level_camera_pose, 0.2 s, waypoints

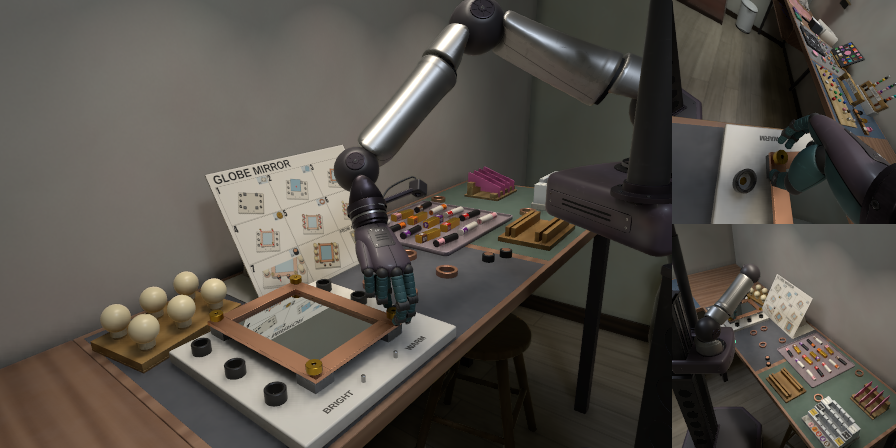R 73 368 687, 0 100 0, 29 0 -96, 41, tips 15 19 124, 24 75 125, 6 75 125, -10 40 65, -21 39 59. Base. Camera 436, -2 31 95, 100 6 0
R518592422500600500529500404041t500500500i500500500m500500500r500500500l500500500 B500500500

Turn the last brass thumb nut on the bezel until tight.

Rt500501500i501500500m500501500r500500501l500500501
